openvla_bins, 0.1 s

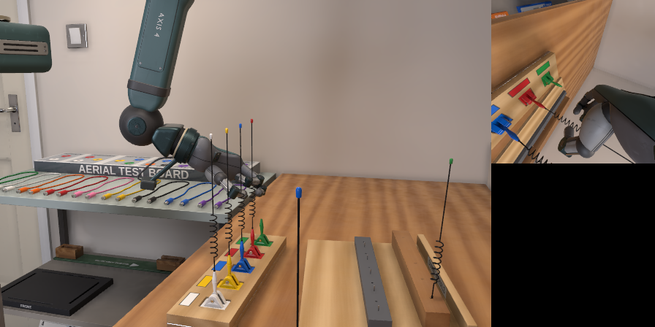R 18 57 830, 66 56 -50, 61 -2 79, 17, tips 17 24 106, 17 69 108, 7 43 73. Base. Camera 342, -1 -98 -19

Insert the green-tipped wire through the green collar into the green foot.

124 127 132 128 126 128 45 128 128 128 128 128 128 128 128 128 128 128 128
